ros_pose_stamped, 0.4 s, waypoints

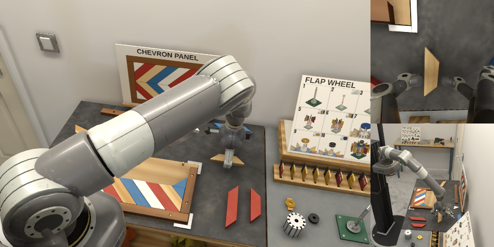R 683 -201 881, 6 1 -100, 97 22 6, 39, tips 0 -33 158, 30 119 162, 0 30 160, -30 125 157. Base. Camera -117 -325 1794, 68 26 -69, 38 -92 3
pose: {position: {x: 0.6830, y: -0.2011, z: 0.8811}, orientation: {x: 0.625, y: 0.780, z: 0.022, w: 0.019}}
gripper: {position: 0.0389}
thumb: {thumb_x: 0.0000, thumb_y: -0.0325, thumb_z: 0.1580}
index: {index_x: 0.0303, index_y: 0.1189, index_z: 0.1620}
middle: {middle_x: 0.0000, middle_y: 0.0297, middle_z: 0.1602}
ring: {ring_x: -0.0303, ring_y: 0.1247, ring_z: 0.1567}
base: {forward: 0.0000, left: 0.0000, turn_left: 0.000}

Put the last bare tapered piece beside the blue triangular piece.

pose: {position: {x: 0.6824, y: -0.2017, z: 0.8691}, orientation: {x: 0.626, y: 0.780, z: 0.024, w: 0.019}}
gripper: {position: 0.0292}
thumb: {thumb_x: 0.0000, thumb_y: -0.0265, thumb_z: 0.1580}
index: {index_x: 0.0303, index_y: 0.1245, index_z: 0.1564}
middle: {middle_x: 0.0000, middle_y: 0.0247, middle_z: 0.1602}
ring: {ring_x: -0.0303, ring_y: 0.1252, ring_z: 0.1572}
base: {forward: 0.0002, left: 0.0000, turn_left: 0.000}
